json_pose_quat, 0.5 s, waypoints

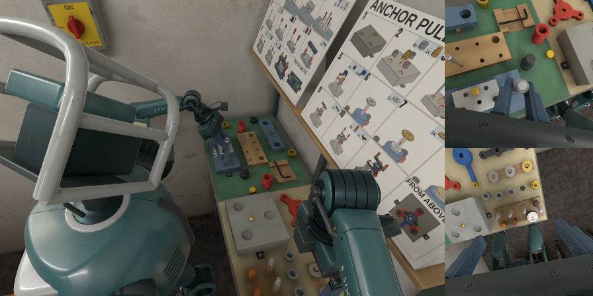R 383 -97 1122, 0 0 -100, 0 -100 0, 110. L 308 428 955, 51 -27 -82, -46 -89 0, 19. Base. Camera 202 -268 1605, 9 72 -69, 99 -16 -3
{"right": {"position": [0.383, -0.097, 1.122], "rotation": [0.000, -1.000, 0.001, 0.000], "gripper": 0.110}, "left": {"position": [0.308, 0.428, 0.955], "rotation": [0.073, 0.927, -0.227, 0.291], "gripper": 0.019}, "base": [0.000, 0.000, 0.000]}

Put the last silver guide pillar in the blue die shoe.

{"left": {"position": [0.308, 0.428, 0.934], "gripper": 0.009}}
